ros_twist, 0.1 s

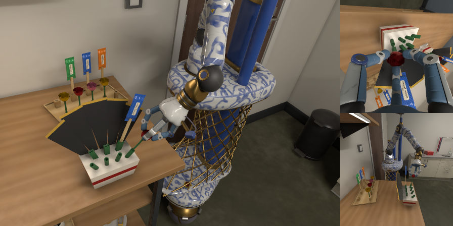R 482 333 181, 58 -18 -79, 74 -29 61, 31, tips 0 -24 146, 20 11 146, -21 12 146. Base. Camera 778 870 762, -44 -65 -62, -87 47 12

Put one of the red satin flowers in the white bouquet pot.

twist: {linear: {x: 0.000, y: 0.000, z: 0.000}, angular: {x: 0.00, y: 0.00, z: 0.00}}
gripper: {position: 0.017}
thumb: {thumb_x: 0.000, thumb_y: -0.010, thumb_z: 0.010}
index: {index_x: 0.010, index_y: 0.020, index_z: 0.010}
middle: {middle_x: -0.020, middle_y: 0.010, middle_z: 0.010}
cmd_vel: {linear: {x: 0.000, y: 0.000}, angular: {z: 0.00}}
